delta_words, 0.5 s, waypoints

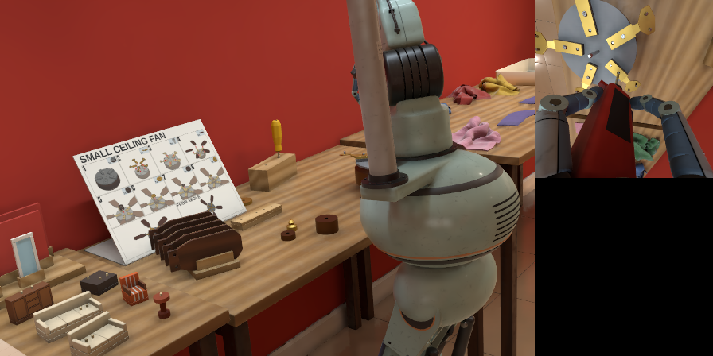R 277 375 1922, 5 100 5, -46 -2 89, 30, tips 0 -40 145, 11 11 144, -9 10 142. Base. Camera 617, -3 29 96, 99 11 0

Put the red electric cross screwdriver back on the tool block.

R left 27 up 29 away 15 ccw 7 close 15t500544477i479469474m510472485 B500500500
